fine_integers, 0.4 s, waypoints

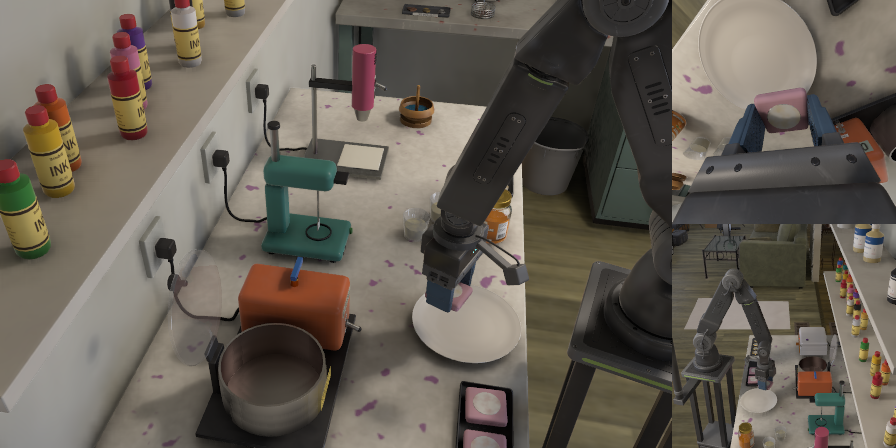R 277 1 100, 0 0 -100, 16 99 0, 54. Camera 111 737 805, 34 -70 -62, -90 -44 0
27746,138,9989,2485,31288,59,5351

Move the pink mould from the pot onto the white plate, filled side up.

25504,-2620,4198,3274,31232,-76,5012
